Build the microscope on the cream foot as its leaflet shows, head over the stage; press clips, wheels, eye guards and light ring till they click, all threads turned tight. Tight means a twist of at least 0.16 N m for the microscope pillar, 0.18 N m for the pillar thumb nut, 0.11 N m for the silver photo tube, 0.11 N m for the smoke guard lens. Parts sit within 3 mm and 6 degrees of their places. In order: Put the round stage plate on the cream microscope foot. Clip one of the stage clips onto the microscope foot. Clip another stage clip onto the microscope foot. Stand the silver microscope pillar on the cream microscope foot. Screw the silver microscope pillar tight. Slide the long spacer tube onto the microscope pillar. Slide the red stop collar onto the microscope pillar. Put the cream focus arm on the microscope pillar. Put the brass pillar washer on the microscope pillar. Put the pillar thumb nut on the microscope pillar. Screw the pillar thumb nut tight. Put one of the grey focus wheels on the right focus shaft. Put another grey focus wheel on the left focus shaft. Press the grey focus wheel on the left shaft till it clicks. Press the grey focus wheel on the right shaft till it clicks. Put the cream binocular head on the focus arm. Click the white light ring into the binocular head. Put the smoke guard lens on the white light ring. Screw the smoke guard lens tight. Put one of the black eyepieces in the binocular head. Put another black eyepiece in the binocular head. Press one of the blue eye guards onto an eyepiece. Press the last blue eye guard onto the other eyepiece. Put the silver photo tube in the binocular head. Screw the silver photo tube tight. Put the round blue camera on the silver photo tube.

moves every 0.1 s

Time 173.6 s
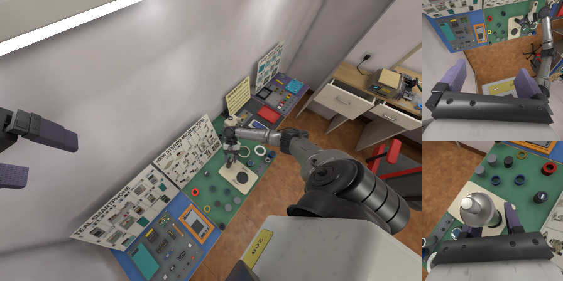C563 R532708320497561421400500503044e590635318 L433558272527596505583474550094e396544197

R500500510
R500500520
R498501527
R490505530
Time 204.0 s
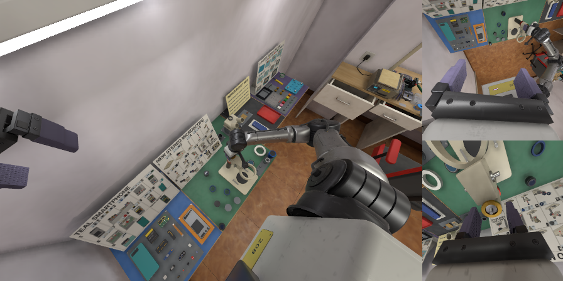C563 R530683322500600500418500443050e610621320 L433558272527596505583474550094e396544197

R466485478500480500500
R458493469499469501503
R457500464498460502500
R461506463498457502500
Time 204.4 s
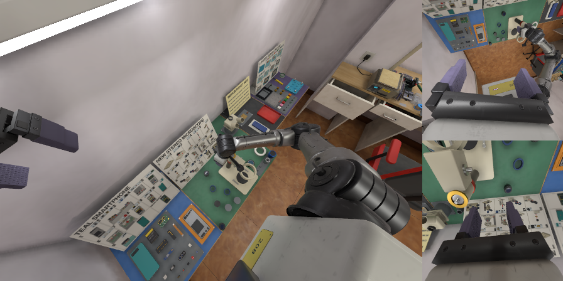C563 R517679312499600499440499420050e597630321 L433558272527596505583474550094e396544197

R467511463498456503500
R471514462497455504500
R475516463498455504500
R478518464499455504500
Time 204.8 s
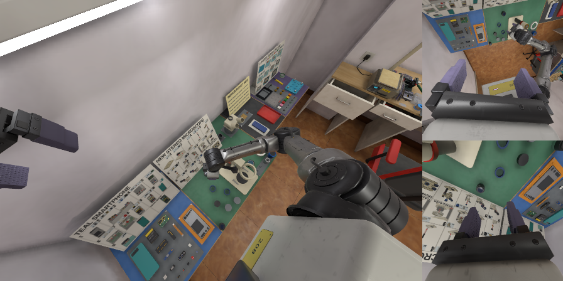C563 R502685295497600494508495400053e582636320 L433558272527596505583474550094e396544197

R481520464499455504500
R485522466500455504500
R489525468501454504500
R492527469503455503500
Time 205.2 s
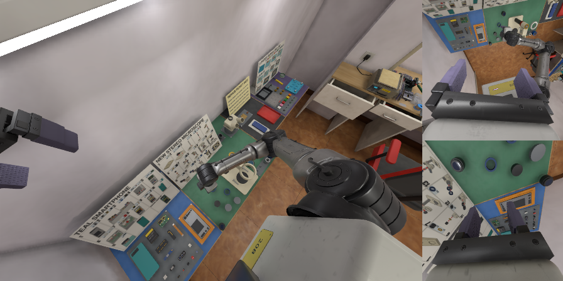C563 R496693283496600492560496420053e571640318 L433558272527596505583474550094e396544197

R497529471504455502500
R501531472504455502500
R507534475504455501500
R513537477504455500500
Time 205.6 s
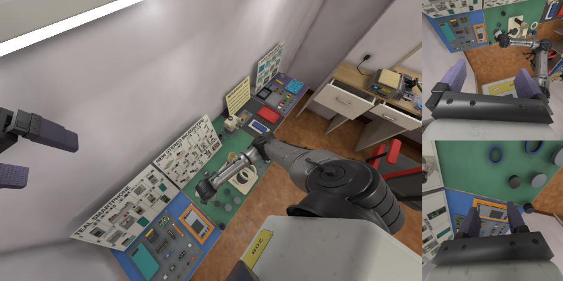C563 R496707269498600496598501482053e562642316 L433558272527596505583474550094e396544197

R520540482503456500500e487501498
R527542487503457500500
R532542493502463500500
R531539496501471499500
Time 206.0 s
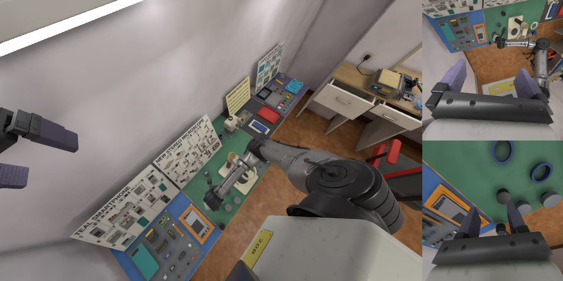C563 R505724263499600500591501541053e559643315 L433558271527596505583474550094e396544197

R522529499500483499500
R511517500500492500500
R503507500
hold
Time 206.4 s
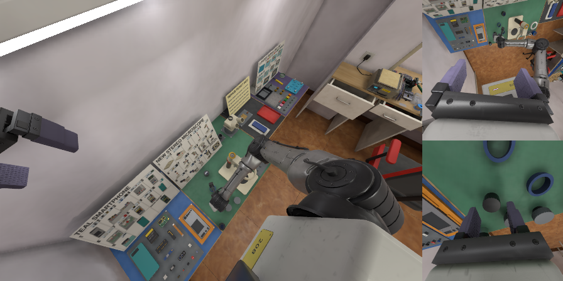C563 R512733263500600500583500555053e560644314 L433558271527596505583474550094e396544197

hold
R500500500
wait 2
R499504500
R499509500
